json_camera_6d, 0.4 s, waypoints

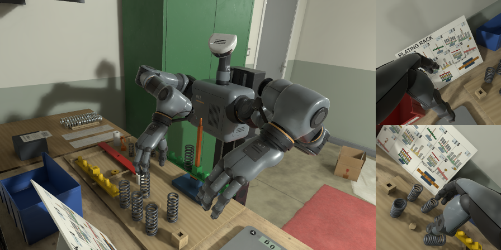R -108 131 766, -2 93 36, -61 27 -75, 59, tips 17 9 124, 27 84 125, 6 84 125, -13 40 67. L 79 135 513, -22 81 55, 80 -18 58, 96, tips 17 13 122, 29 -106 123, 6 -107 125, -18 -107 121. Camera 1486, 6 -92 -38
{"right": {"position": [-0.108, 0.131, 0.766], "rotation": [0.795, 0.232, -0.560, -0.606, 0.275, -0.746], "gripper": 0.059, "thumb": [0.017, 0.009, 0.124], "index": [0.027, 0.084, 0.125], "middle": [0.006, 0.084, 0.125], "ring": [-0.013, 0.040, 0.067]}, "left": {"position": [0.079, 0.135, 0.513], "rotation": [-0.566, -0.561, 0.604, 0.796, -0.179, 0.579], "gripper": 0.096, "thumb": [0.017, 0.013, 0.122], "index": [0.029, -0.106, 0.123], "middle": [0.006, -0.107, 0.125], "ring": [-0.018, -0.107, 0.121]}}

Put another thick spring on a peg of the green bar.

{"right": {"position": [-0.151, 0.189, 0.736], "rotation": [0.793, 0.278, -0.542, -0.606, 0.270, -0.748], "gripper": 0.059, "thumb": [0.017, 0.010, 0.124], "index": [0.027, 0.084, 0.125], "middle": [0.006, 0.083, 0.125], "ring": [-0.013, 0.040, 0.066]}, "left": {"position": [0.079, 0.135, 0.513], "rotation": [-0.565, -0.562, 0.604, 0.796, -0.180, 0.578], "gripper": 0.096, "thumb": [0.017, 0.013, 0.122], "index": [0.029, -0.106, 0.123], "middle": [0.006, -0.107, 0.125], "ring": [-0.018, -0.107, 0.121]}}
